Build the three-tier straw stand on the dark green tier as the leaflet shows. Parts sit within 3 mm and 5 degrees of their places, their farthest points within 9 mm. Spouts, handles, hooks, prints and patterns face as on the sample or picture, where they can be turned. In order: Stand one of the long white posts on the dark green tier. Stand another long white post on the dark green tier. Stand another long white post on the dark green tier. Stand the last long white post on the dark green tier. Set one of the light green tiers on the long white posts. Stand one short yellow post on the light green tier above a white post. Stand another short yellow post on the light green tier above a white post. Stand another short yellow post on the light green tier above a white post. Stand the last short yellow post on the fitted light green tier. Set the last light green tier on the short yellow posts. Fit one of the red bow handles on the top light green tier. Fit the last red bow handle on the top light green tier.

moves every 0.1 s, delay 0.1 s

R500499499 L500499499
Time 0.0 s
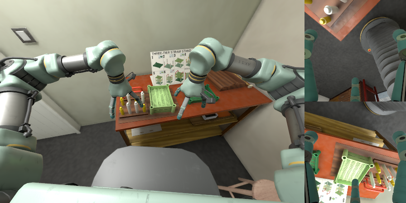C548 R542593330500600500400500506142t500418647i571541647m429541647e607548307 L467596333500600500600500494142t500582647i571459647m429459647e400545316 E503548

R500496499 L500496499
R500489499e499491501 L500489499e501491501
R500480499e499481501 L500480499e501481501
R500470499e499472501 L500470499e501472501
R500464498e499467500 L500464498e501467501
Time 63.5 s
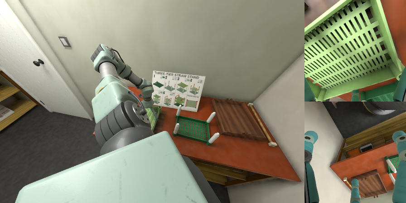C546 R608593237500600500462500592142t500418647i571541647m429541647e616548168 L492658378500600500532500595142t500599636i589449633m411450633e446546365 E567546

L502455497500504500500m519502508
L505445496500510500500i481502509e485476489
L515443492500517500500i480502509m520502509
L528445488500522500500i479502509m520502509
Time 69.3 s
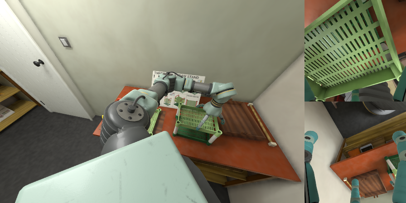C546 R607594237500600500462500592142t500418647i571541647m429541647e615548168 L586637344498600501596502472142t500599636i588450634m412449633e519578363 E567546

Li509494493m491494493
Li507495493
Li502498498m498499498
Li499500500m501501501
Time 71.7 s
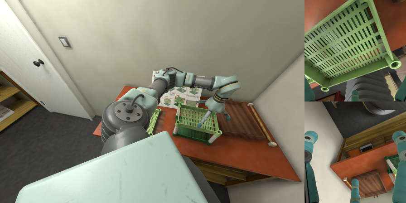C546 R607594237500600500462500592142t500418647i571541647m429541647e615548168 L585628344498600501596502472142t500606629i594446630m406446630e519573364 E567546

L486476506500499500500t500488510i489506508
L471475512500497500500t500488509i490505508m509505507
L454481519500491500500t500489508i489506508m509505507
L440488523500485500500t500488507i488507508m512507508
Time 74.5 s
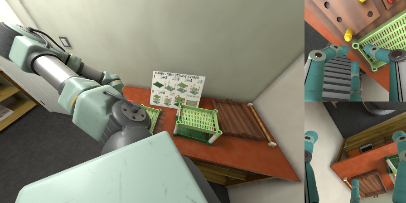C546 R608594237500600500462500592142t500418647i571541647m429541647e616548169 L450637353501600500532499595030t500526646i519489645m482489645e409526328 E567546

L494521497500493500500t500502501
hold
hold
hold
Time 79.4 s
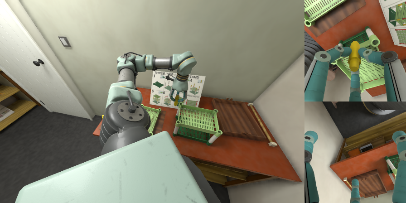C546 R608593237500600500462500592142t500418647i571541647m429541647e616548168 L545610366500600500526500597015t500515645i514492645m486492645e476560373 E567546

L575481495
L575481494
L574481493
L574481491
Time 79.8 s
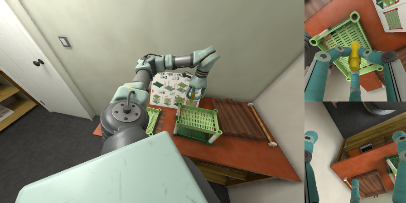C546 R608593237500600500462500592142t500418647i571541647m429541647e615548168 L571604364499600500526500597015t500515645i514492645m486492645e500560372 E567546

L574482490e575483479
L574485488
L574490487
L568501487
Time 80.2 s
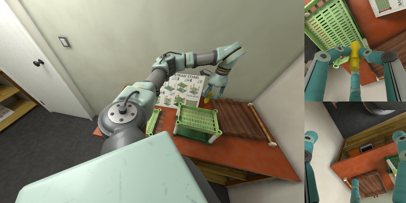C546 R607594237500600500462500592142t500418647i571541647m429541647e615548168 L594601361499600500526501597015t500515645i514492645m486492645e522556365 E567546

L557515488
L540525491
L522529494
L509524497
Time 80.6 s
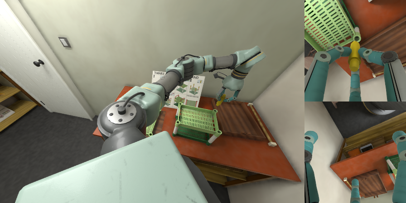C546 R607594237500600500462500592142t500418647i571541647m429541647e615548168 L606606359499600500526500597015t500515645i514492645m486492645e536557357 E567546

hold
L499506499
hold
Lt500473482i464519468m536520468
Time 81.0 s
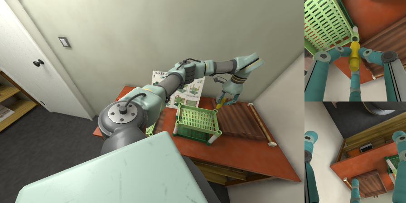C546 R607594237500600500462500592142t500418647i571541647m429541647e615548168 L607611359499600500526500597015t500515645i514492645m486492645e537560356 E567546

hold
hold
L499504498
L499509498
L499513498
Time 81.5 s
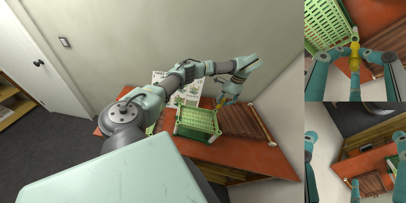C546 R607594237500600500462500592142t500418647i571541647m429541647e615548168 L607611359500600500526500597015t500515645i514492645m486492645e536561356 E567546

L499514498
L499513498
L499512499500500499500
L498511499
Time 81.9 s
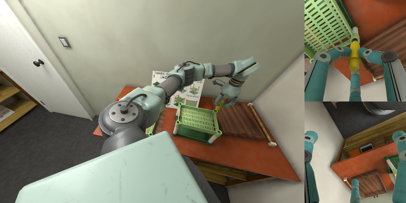C546 R607594237500600500462500592142t500418647i571541647m429541647e615548168 L607616359500600500526500597015t500515645i514492645m486492645e536564356 E567546

L498512500
L497513501
L497514501
L497518501
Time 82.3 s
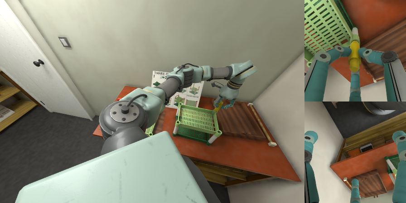C546 R607594237500600500462500592142t500418647i571541647m429541647e615548168 L607619359501600500526500597015t500514645i514492645m486492645e536566356 E567546

L497521501
L498521501
L497518501t500472481i465521469m536520469
L497518501
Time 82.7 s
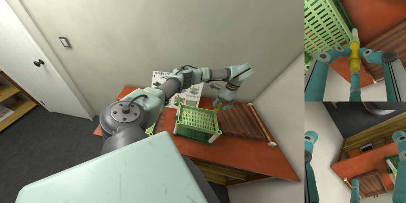C545 R608594237500600500462500592142t500418647i571541647m429541647e616548169 L607621360502600500526499597015t500514644i514492644m486492645e536567357 E567546

hold
hold
hold
L498511500t500485492i480512488m520511488
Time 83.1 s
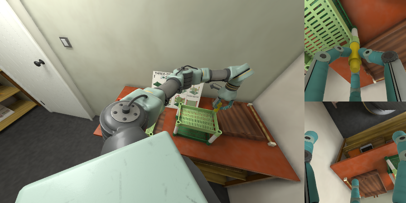C545 R608594237500600500462500592142t500418647i571541647m429541647e616548170 L608621360502600500526499597015t500514644i514492644m486492645e537567357 E567546

L499505499t500501500i499500500m501500500
L499501499t500501500i501500500m499500500
L499497499t500502500i501499500m498499500
L499490499t500503500i502499500m497499500
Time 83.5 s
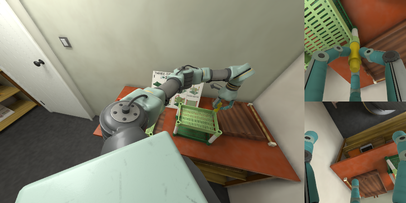C546 R608594237500600500462500592142t500418647i571541647m429541647e615548169 L607621359501600500526500597020t500517644i516491645m484491645e536567356 E567546

L498480499t500508501i506497501m493496501
L498465499t500509501i508496501m493496501
L495453499500500500500t500507501i506496501
L482452500t500504501i503498501m497498501
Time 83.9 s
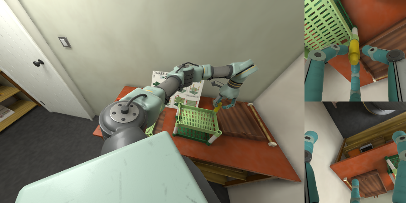C546 R607594237500600500462500592142t500418647i571541647m429541647e615548168 L607614359500600500526500597036t500526646i523487646m477487646e535562356 E567546

L466460502
L448476505e456494526
L435492506e443506529
L427503507
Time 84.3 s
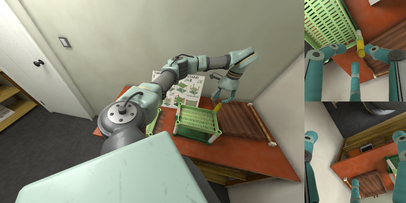C546 R607593237500600500462500592142t500418647i571541647m429541647e615548168 L592605361501600500526500597039t500528646i524486646m476487646e524558364 E567546

L424509507
L424512506
L424514506
L424514506
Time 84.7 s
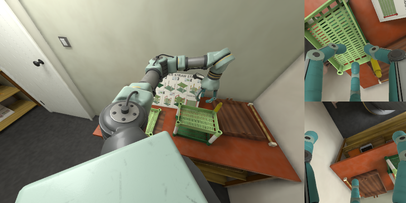C546 R607593237500600500462500592142t500418647i571541647m429541647e615548168 L569608363501600500526500597039t500528646i524486646m476487646e503561371 E567546

L424514506
L424514506
L424514506
L424514506
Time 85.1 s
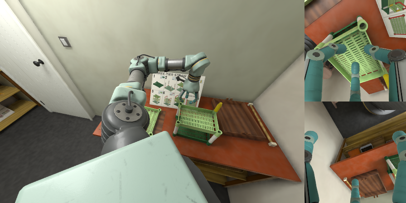C546 R608593237500600500462500592142t500418647i571541647m429541647e615548168 L549613365501600500526500597039t500528646i524486646m476487646e479561373 E567546

L424513506
L424513506
L424513506
L424514505
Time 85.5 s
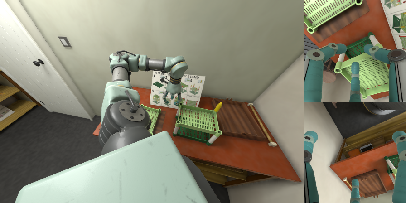C546 R608593237500600500462500592142t500418647i571541647m429541647e616548168 L526617368500600500526500597039t500528646i524486646m476487646e456553369 E567546

L425514505
L425514506
L425514506
L424514506e453468465
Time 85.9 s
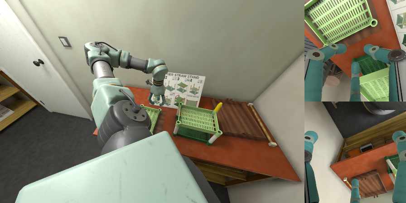C546 R608593237500600500462500592142t500418647i571541647m429541647e616548168 L501623370500600500526500597039t500528646i524486646m476487646e438540360 E567546

L424514506e457473464
L424513506e461477464
L424514506e465481465
L424514506
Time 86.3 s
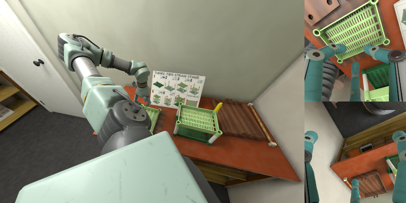C546 R608594237500600500462500592142t500418647i571541647m429541647e616548168 L478628373500600500526500597039t500528646i524486646m476487646e425532349 E567546

L424515506
L425516506
L426518506e478499474
L432520506
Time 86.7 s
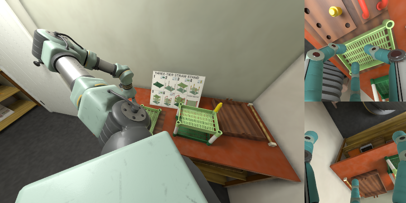C546 R608594237500600500462500592142t500418647i571541647m429541647e616548168 L456634375500600500526500597039t500528646i524486646m476487646e417529339 E567546

L441523505
L458524503
L474524501
L487517500
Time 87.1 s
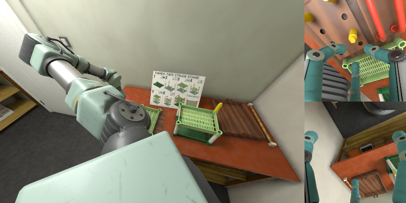C546 R608594237500600500462500592142t500418647i571541647m429541647e616548168 L444640376501600500526500597039t500528646i524486646m476487646e413532336 E567546

hold
hold
hold
hold
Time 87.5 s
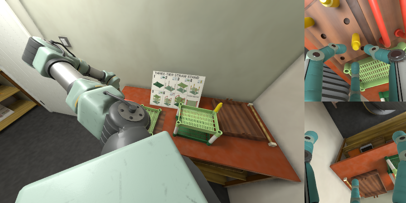C546 R608594237500600500462500592142t500418647i571541647m429541647e616548168 L442643376500600500526500597039t500528646i524486646m476487646e413533336 E567546

L500506499
L500514500
L500526500
L500533501
L499533500e507524514
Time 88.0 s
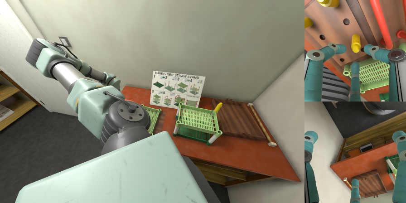C546 R608594237500600500462500592142t500418647i571541647m429541647e616548168 L442649377500600500526500597039t500528646i524486646m476487646e415537339 E567546

L499528499e506520511
L499518499e504514507
Le502509504
hold
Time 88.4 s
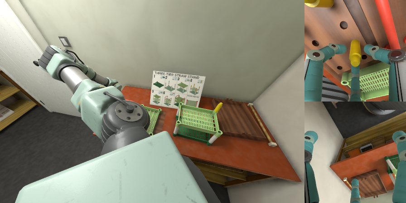C546 R608593237500600500462500592142t500418647i571541647m429541647e616548168 L442656377500600500526500597039t500528646i524486646m476487646e416542342 E567546

hold
hold
hold
L500499499t500497500i497502500m503502500
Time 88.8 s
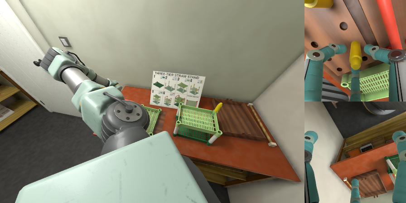C546 R608594237500600500462500592142t500418647i571541647m429541647e616548168 L442657377500600500526500597039t500527646i524486646m476487646e416543342 E567546

Lt500489500i490506500m510505500
Lt500489500i490506500m510505500
Lt500497500i498501499m502501499
Lt500492496i488507494m512507494
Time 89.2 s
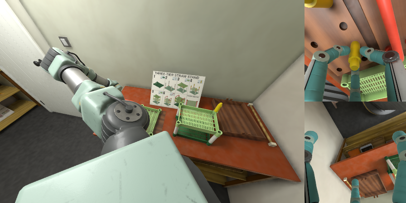C546 R608594237500600500462500592142t500418647i571541647m429541647e616548168 L442657377500600500526500597022t500519646i517491646m483491646e416543342 E567546

Lt500480489i475514483m525515483
Lt500471482i464520471m536520471
Lt500470481i465520470m535520470
L499497499t500473483i467519473m533518473
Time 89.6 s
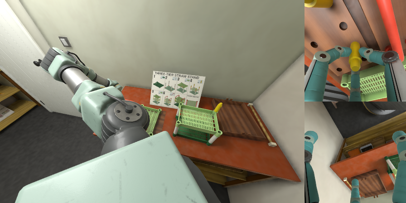C546 R608594237500600500462500592142t500418647i571541647m429541647e616548168 L442657377500600500526500597016t500516645i514492645m486492645e416543342 E567546

L499490498t500479488i473516481m527515481
L499480498t500480489i475515482m525514483
L500464498
L502451499i474516482
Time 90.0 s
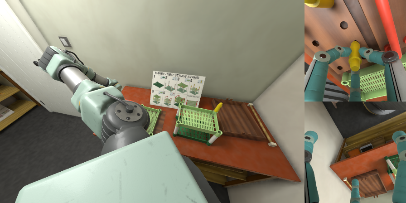C546 R608594237500600500462500592142t500418647i571541647m429541647e616548168 L442651377500600500526500597016t500516645i514492645m486492645e415540340 E567546

L515443499
L530441498e502470492
L548448497t500477486i471518478m529516478
L561456496t500474483i468519473m532518474
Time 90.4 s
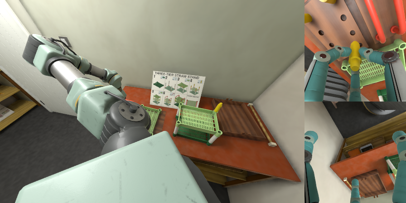C546 R608594237500600500462500592142t500418647i571541647m429541647e616548168 L452634377500600500526500597016t500516645i514492645m486492645e415530337 E567546

L569466495t500471481i465521469m535520470
L573473493t500473483i467520472m532519473
L575477491t500479488i473517480m526515481e527509531
L576480489t500480489i474516482m525514483
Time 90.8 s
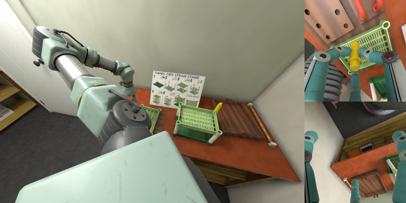C546 R608594237500600500462500592142t500418647i571541647m429541647e616548168 L471627375500600500526500597016t500516645i514492645m487492645e421528344 E567546

L576480487
L576481485i474516481
L575481483
L575481481
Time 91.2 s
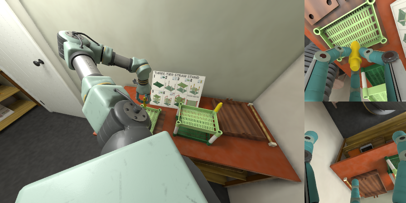C546 R608593237500600500462500592142t500418647i571541647m429541647e616548168 L497620371500600500526500597016t500516645i514492645m486492645e432534355 E567546

L575481479
L574481477
L573481475
L573481473
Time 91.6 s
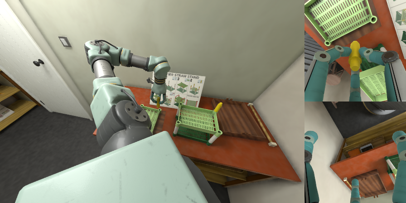C546 R608593237500600500462500592142t500418647i571541647m429541647e616548168 L517616365500600500526500596016t500516645i514492645m486492645e447545365 E567546

L572481471e577552525
L572481469
L571480467
L570480465
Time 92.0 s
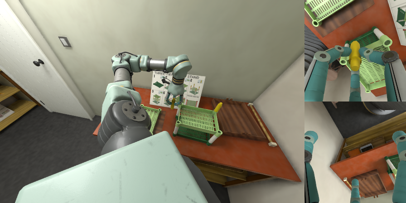C546 R608593237500600500462500592142t500418647i571541647m429541647e616548168 L541610356500600500526500597016t500516645i514492645m486492645e470560372 E567546

L569480463
L568480462
L567480460e586497490
L566480459e582487486
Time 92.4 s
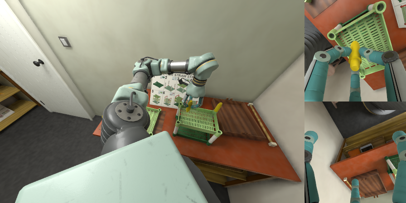C546 R608593237500600500462500592142t500418647i571541647m429541647e615548168 L562605345500600500526500597016t500516645i514492645m486492645e497564372 E567546

L565481457e580481481
L564483455
L563488453
L561494453e570489467
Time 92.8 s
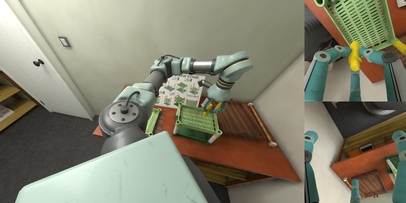C546 R607593237500600500462500592142t500418647i571541647m429541647e615548168 L580600333500600500526500597016t500516645i514492645m486492645e520559366 E567546

L553508457e557498469
L543520465e546508471
L527528477
L514529487
